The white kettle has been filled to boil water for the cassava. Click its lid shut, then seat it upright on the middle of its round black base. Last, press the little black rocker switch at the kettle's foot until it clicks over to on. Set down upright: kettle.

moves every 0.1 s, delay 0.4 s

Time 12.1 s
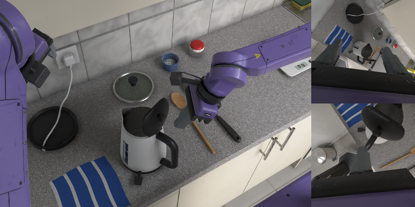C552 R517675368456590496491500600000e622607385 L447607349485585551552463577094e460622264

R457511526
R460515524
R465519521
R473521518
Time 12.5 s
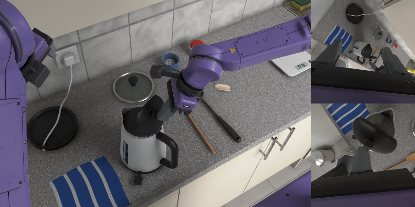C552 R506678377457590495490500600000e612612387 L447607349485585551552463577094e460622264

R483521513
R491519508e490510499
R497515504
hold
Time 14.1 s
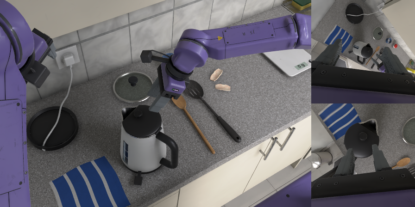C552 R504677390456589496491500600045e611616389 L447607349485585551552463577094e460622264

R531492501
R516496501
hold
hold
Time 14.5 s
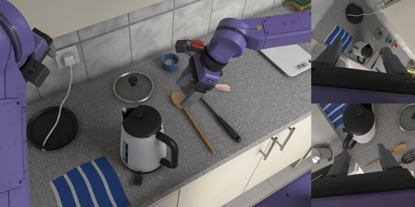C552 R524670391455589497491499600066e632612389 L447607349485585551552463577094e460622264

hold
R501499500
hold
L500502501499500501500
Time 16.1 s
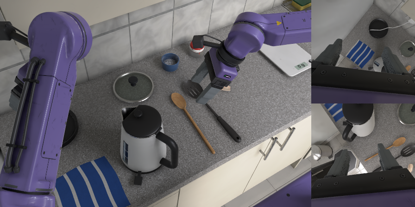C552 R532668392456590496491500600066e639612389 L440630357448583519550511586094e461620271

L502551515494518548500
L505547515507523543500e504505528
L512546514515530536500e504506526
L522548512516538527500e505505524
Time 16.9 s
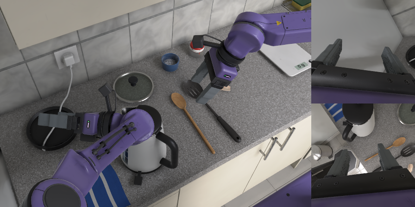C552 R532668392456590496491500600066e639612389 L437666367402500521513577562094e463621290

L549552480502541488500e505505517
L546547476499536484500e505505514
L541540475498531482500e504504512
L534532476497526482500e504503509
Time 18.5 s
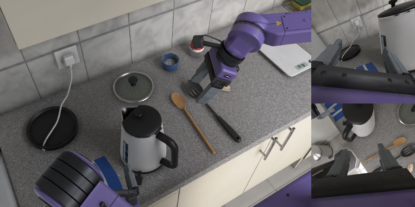C552 R532668392456590496491500600066e639612389 L471706355471498596583550526094e467625305

L588515510498554514500e505506512
L589519497499556516500e505506513
L574519487499548515500e505505512
L550515485499534511500e504504508
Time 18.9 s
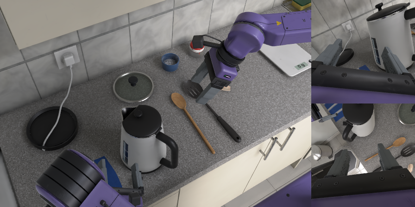C552 R532668392456590496491500600066e639612389 L479707358488498599584553511094e468626306

R500500499 L526509489500519507500e503501505
Le502500503
hold
hold
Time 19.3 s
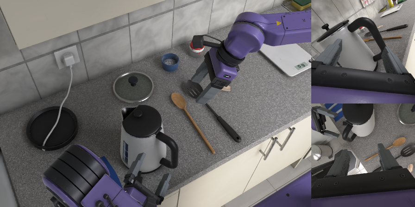C552 R532668392456590496491500600066e639612389 L505712358543501590568566467094e469628309

hold
L505502508500500500492
L510505516500500500484
L517507525
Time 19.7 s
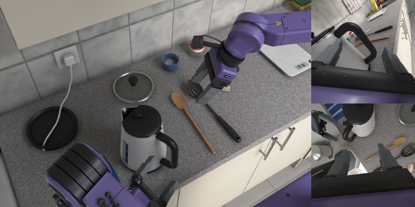C552 R532668391456590496491500600066e639612389 L510714356553503585561568460094e470629310

L520508531
L522507533
L521504533499500500497
L518500528
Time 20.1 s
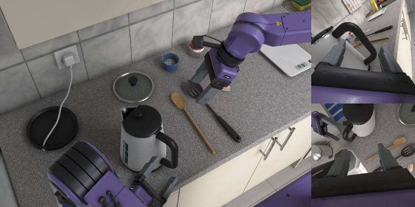C552 R532668391456590496491500600066e639612389 L511715359553503585561568460078e470629312

L514497522
L509497514
hold
hold
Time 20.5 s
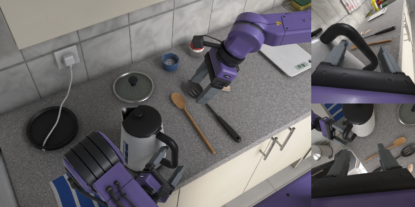C552 R532668392456590496491500600066e639612389 L517717368553503585561568459075e475632319

hold
hold
L500499500500500500478
hold
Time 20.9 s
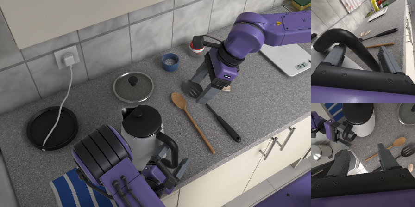C552 R532668392456590496491500600066e639612389 L521716374553504585561568459075e478631322

hold
hold
L500499500
L500498500
L500495500
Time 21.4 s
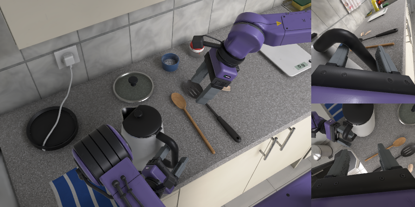C552 R532668392456590496491500600066e639612389 L521716374553504585561567459062e479631322

L500491500502500503504
L500484500
L501477500
L501473499
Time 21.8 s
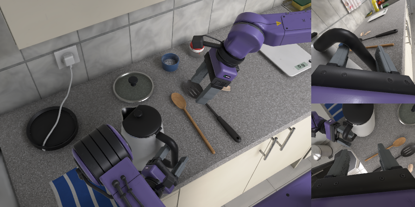C552 R532668392456590496491500600066e639612389 L521716374553504585562566458060e479631322

L501474499
L501477499
hold
hold
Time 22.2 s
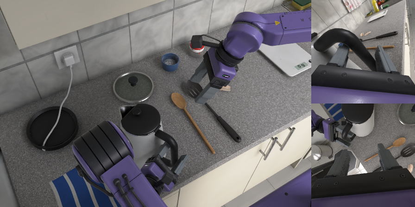C552 R531669392456590496491500600066e639612389 L521712374553505585564564456060e480627321

hold
hold
hold
hold
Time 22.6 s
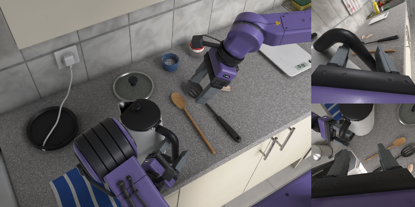C552 R531668392456590496491500600066e639612389 L521706374553505585563564457060e482621318

hold
L501496498
hold
hold
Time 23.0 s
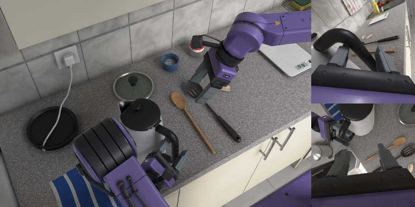C552 R531669392456590496491500600066e639612389 L521706374553504585563564457060e482621318

hold
L495494504504498505500
L487492510504495504500
L474489518504491505500
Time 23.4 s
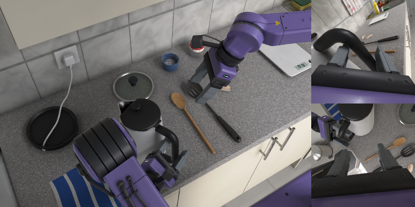C552 R531669392456590496491500600066e639612389 L521706374553504585563564457060e482621318

L464487525505488506500
L453484531505485506500
L446482536505482506500
L442481538504481505500
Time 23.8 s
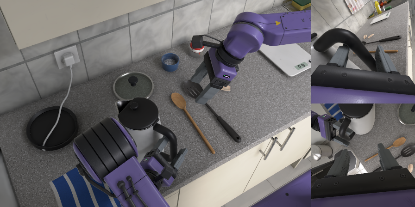C552 R531669392456590496491500600066e639612389 L519705375551504586565564459060e482620318

L441481539504481505500
L440482539504481505500
L439485539503481506500
L438487538503481506500e505505508
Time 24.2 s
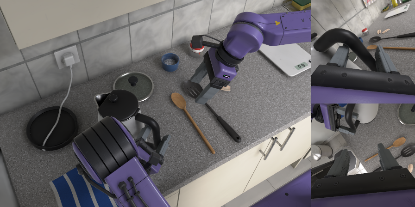C552 R531669392456590496491500600066e639612389 L504702385536504593570564470060e482618317

L438490537502481506500
L438491537502481506500
L438492536502481506500
L438492536502481506500
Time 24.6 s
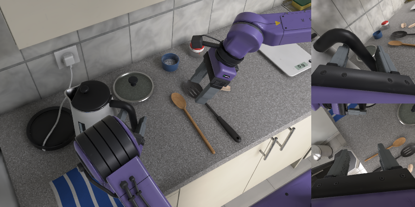C552 R531669392456590496491500600066e639612389 L485699398517503599576564485060e483617317

L437493535501482506500
L438494534501482505500e499521512
L441496531500483505500e499524513
L455505524500487506500e499528514
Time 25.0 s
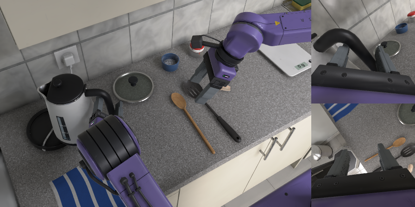C552 R531669392456590496491500600066e639612389 L465698411497502600577563501060e483621319

L470514516500491506500e499530513
L486520508e500527511
L495518503e502521509
L500511500
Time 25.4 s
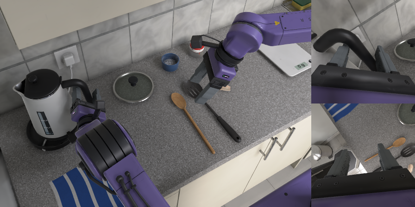C552 R531669392456590496491500600066e639612389 L445698422478502597576563516060e481628323

hold
hold
L501496498498500507500
L501496498497500507500
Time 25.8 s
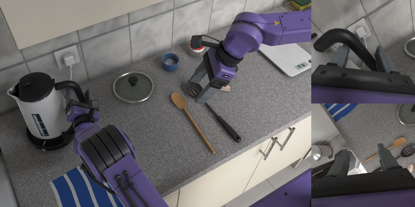C552 R531669392456590496491500600066e639612389 L439704425472501596575563521060e480638326

hold
hold
L502495499
L502495499499500507500
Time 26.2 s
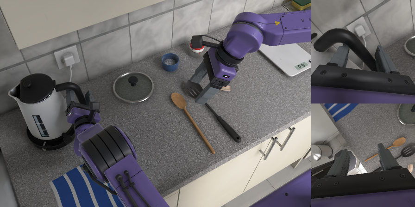C552 R531669392456590496491500600066e639612389 L439706425472501596575563521060e480639327

hold
L502495499498500507500
hold
hold
